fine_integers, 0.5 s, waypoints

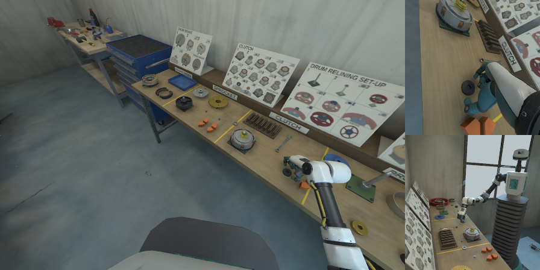R 469 -364 15, 0 0 -100, 96 27 0, 38, tips 15 10 115, 15 83 116, 6 44 74, -10 40 67, -22 39 59. Base. Camera 70 7 678, 65 10 -75, 15 -99 0
46894,-36396,1534,18986,25016,11,3848,1525,1001,11483,1519,8315,11631,564,4382,7409,-993,4031,6654,-2155,3913,5949,0,0,0

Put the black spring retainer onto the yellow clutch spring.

46805,-36290,-548,18979,25001,-28,2503,1646,2016,10686,1662,7461,10788,562,4384,7419,-1000,4014,6613,-2135,3914,5951,1,0,-1
